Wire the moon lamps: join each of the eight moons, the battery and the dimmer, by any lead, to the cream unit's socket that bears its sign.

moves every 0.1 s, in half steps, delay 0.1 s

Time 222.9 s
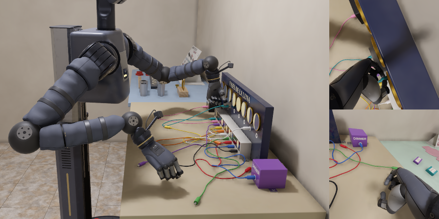C517 R506630495524594524571500429010t517529607i518565607m507543574r490540566l479539559e400589473 L574610627535568436509429430000t518465606i518444608m507455562r490458556l478459551e502584689

L517498501500490508500t503477485i506524480r499499500
L520500501500490508500
L524500502500492506500
L525500501498494504500
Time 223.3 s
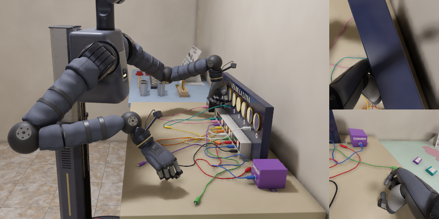C517 R506630494524594524571500429010t517529607i518565607m507543574r490540566l479539559e400589473 L576610627535570438517430431000t516464606i518443608m507455562r490457556l478459551e505584686

L527500502
L527500502500498500500t507477484i506524481
hold
L520500501500502497500
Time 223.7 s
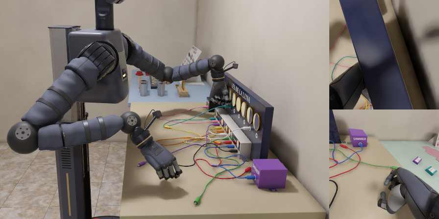C517 R505630495525594524571500429010t517529607i518565607m507543574r490540566l479539559e400589473 L577610627535571438520430431000t513463605i518443609m507455562r489457556l478459551e507584684

R506502500 L514500500500504494500
L508500500500506494500
L503500500500506494500
L503500500
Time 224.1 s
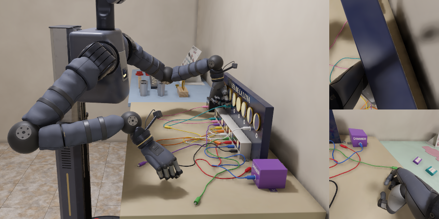C517 R506630495524594524571500429010t517529607i518565607m507543574r490540566l479539559e400589473 L577610627535570438515430430000t514463605i518443609m507455562r489457556l478459551e506584685

hold
hold
L501500499
hold
hold
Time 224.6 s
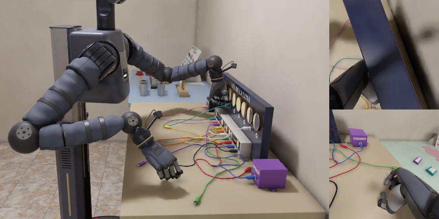C517 R506630494524594524571500429010t517529607i518565607m507543574r490540566l479539559e400589473 L577610627535569437514430430000t515464605i518443609m507455562r489457556l478459551e505584686

hold
L500500500
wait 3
Lt504483490i504518488
L503500500t501495497i501506497
L506498500t500501500i500499500
Lt500502500i500498500
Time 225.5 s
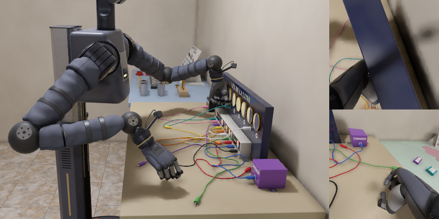C517 R506630495524594524571500429010t517529607i518565607m507543574r490540566l479539559e400589473 L577610627535569437514430430000t514464605i518443609m507455562r489457556l478459551e505584686

Lt501504500i500497499
Lt500505501i499496499m500500501
Lt501507501i499493499m500501505r500500503l500501501
L500500500t502506502i499495500m500501506r500502506l501502505
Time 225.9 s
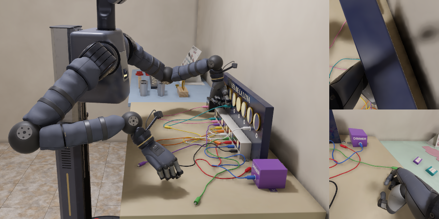C517 R506630494524594524571500429010t517529607i518565607m507543574r490540566l479539559e400589473 L577610627535569437514430430007t514469606i518438608m507455563r489457556l478459551e505584686

Lt504505501i500498500m500500506r500501504l500501504
Lm500500506r500502505l500501503
Lt504502500m500500505l501502503
Lm500501504r501502503l501501503
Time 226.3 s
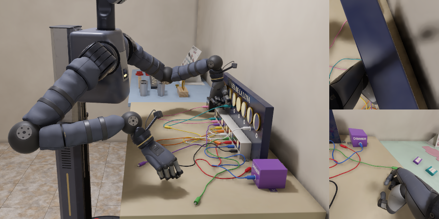C517 R506630495524594524571500429010t517529607i518565607m507543574r490540566l479539559e400589473 L577610627535569437514430430013t516474606i518435608m507456571r490459562l478460555e505584686

L500498500r500500502
L493490504t504500500r500500502
L481482509l500500501
L461478512501508501500t502499500l500500501
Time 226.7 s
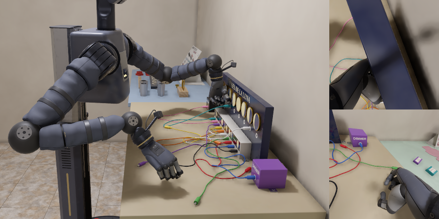C517 R506630494524594524571500429010t517529607i518565607m507543574r490540566l479539559e400589473 L576608627535569437514430430013t519474606i518435608m507457574r490460565l479461558e505584687

L444476511506522500500t499498500
L432480506511542500500t498497500
L425488499517560498500t498498500
L430500484520570495500
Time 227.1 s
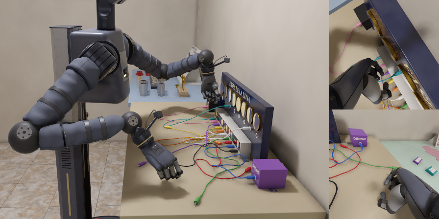C517 R506630495524594524571500429010t517529607i518565607m507543574r490540566l479539559e400589473 L563604629521573435496434425011t519472606i518435608m507457574r490460566l478461559e500581693

L439506470520574492500
L449508460519576491500
L458512455516576488500
L465514451513576485500
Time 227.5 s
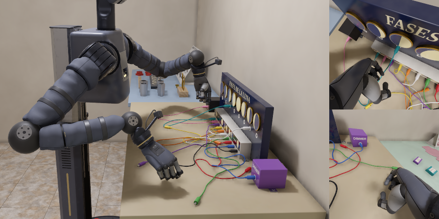C517 R506630494524594524571500429010t517529607i518565607m507543574r490540566l479539559e400589473 L548606622491582444450447431010t518471606i518435608m507457574r490460566l478461559e498579696

L469514450510578482500e509496495
L472512450508578479500
L473514451505576479500
L472514450502576479500
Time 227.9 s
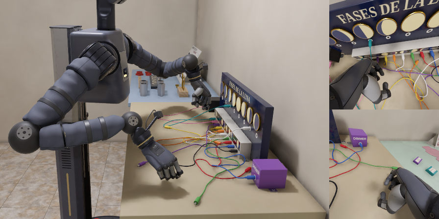C517 R506630494524594524571500429010t517529607i518565607m507543574r490540566l479539559e400589473 L541609612475589461413462469010t518471606i518435608m507457574r490460566l478461559e500579695

L470514448498578477500
L472516447494578479500
L471516445492576480500
L469516444488576481500
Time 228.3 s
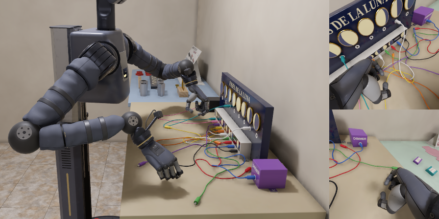C517 R506630495524594524571500429010t517529607i518565607m507543574r490540566l479539559e400589473 L535612601471593476406477525010t518471606i518435608m507457574r490460566l478461559e500581694

L468518442485576484500
L469522444485570487500e509508486
L471524445485562490500
L476526454487550493500
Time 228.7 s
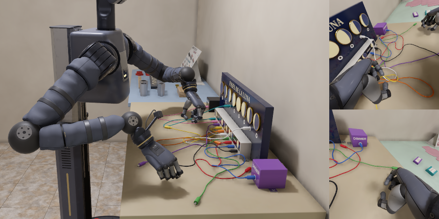C517 R506630495524594524571500429010t517529607i518565607m507543574r490540566l479539559e400589473 L528617589471594483432492573010t518471606i518435608m507457574r490460566l478461559e501583691

L481530465490538495500
L489530480493522498500
L495526491496510498500
L499514499
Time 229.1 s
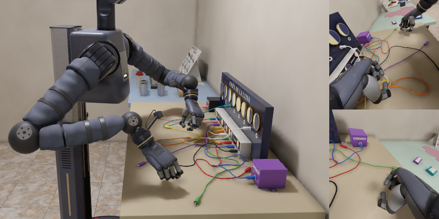C517 R506630494524594524571500429010t517529607i518565607m507543574r490540566l479539559e400589473 L524623582470594484452499587010t518471606i518435608m507457574r490460566l478461559e502586687

hold
L500500500
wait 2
R500496500
R500490500e500492500 L500502500e497494500
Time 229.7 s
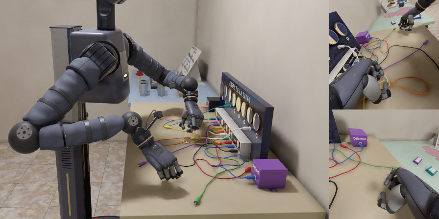C517 R506630494524594524571500429010t517529607i518565607m507543574r490540566l479539559e400589473 L524624582470594484452500588010t518471606i518435608m507457574r490460566l478461559e502587687

R500484500e500484500 Le494488500
R500480500e501478501 Le493484498
R500476500e500474500 Le492482500
R500470500e500470500 Le492480500
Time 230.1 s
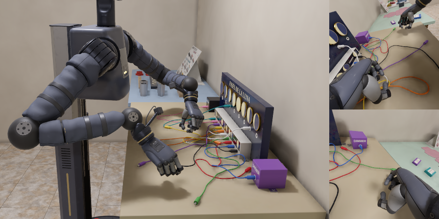C517 R506626494524594524571500429010t517529607i518565607m507543574r490540566l479539559e400586473 L524624582470594484452500588010t518471606i518435608m507457574r490460566l478461559e501585686

R500466500e500466500 Le490476498
R500462500e500462500 Le489474497
R500460500e500460500 Le489472497
R500460500e500460500 L499502501e490472495
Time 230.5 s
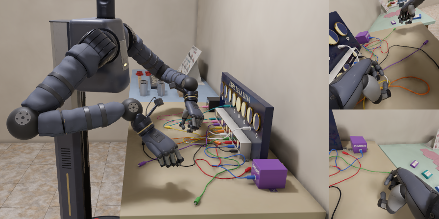C517 R506618494524594524571500429010t517529607i518565607m507543574r490540566l479539559e400578473 L524624582470594484452500588010t518471606i518435608m507457574r490460566l478461559e499580686

R500458500e500460500 Le490472495
R500458500e500460500 Le490472495
R500460500e500460500 L500500500e492472494
R500464500e500460500 Le492472494
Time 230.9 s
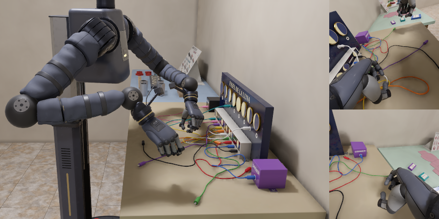C517 R506609494524594524571500429010t517529607i518565607m507543574r490540566l479539559e400569473 L524625582470594484452500588010t518471606i518435608m507457574r490460566l478461559e497574685

R500466500e500464500 Le493474493
R500470500e499468501 Le495478494
R499474501e499474501 L500498500e495482494
R499478501e500480500 Le496486496
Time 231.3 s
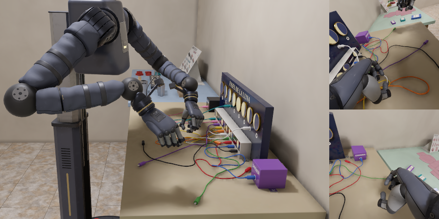C517 R506602494524594524571500429010t517529607i518565607m507543574r490540566l479539559e400561473 L524625582470594484452500588010t518471606i518435608m507457574r490460566l478461559e496568683

R500484500e500486500 Le497490497
R500490500e501490499
Re501496499
R500498500
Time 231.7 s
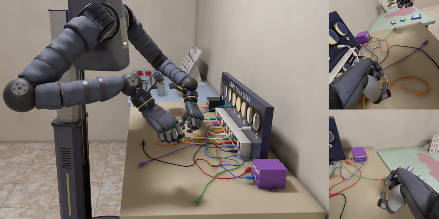C517 R506599495524594524571500429010t517529607i518565607m507543574r490540566l479539559e400558473 L524624582470594484452500588010t518471606i518435608m507457574r490460566l478461559e495566683

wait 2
Li500501500
L492502497500502500500t500496500i501505500
L485506492501502501500
L478512491503504503500t500496500i501505500
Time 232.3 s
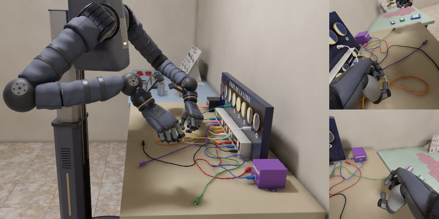C517 R506599494524594524571500429010t517529607i518565607m507543574r490540566l479539559e400558473 L523625581470594484453500588007t518469607i518438608m507457574r490460566l478461559e495566683

L476516489504506502500i500505500
L476524489506506503500t499498500i500505500
L478530491506506503500t499498500i500505500
L485530492504506502500t500497500i501505500
